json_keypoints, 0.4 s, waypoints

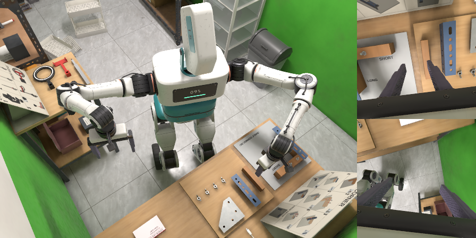R 350 -380 296, 0 0 -100, 0 -100 0, 128. L 488 252 107, -1 0 -100, 39 -92 0, 56. Base. Camera 880 -246 1312, -52 12 -84, 22 98 1
{"right": {"points": [349.5, -380.2, 416.0, 349.6, -306.4, 295.9, 349.5, -454.4, 296.1]}, "left": {"points": [488.9, 251.9, 226.6, 503.0, 216.9, 106.4, 473.3, 287.3, 106.7]}, "base": [0.0, 0.0, 0.000]}

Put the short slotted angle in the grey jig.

{"right": {"points": [349.5, -380.4, 416.0, 349.5, -306.4, 296.1, 349.5, -454.4, 296.0]}, "left": {"points": [543.9, 161.9, 212.5, 558.9, 126.3, 92.7, 529.1, 196.7, 92.4]}}
